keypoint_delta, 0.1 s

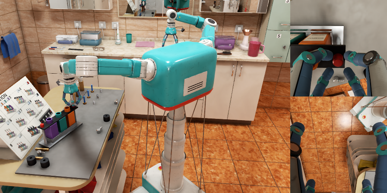R 191 548 1894, 0 100 0, -78 0 -63, 126, tips 0 -73 123, 72 0 123, 0 72 123, -72 0 123. L -410 715 1277, 0 100 0, -30 0 95, 28, tips 0 21 123, 21 0 123, 0 -21 123, -21 0 123. Base. Camera 868, 0 47 88, 100 0 0

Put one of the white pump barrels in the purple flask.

R500500500i500500500r500500500 L496473515499501505502501496t500501500i501500500m500499500r499500500 B500500500
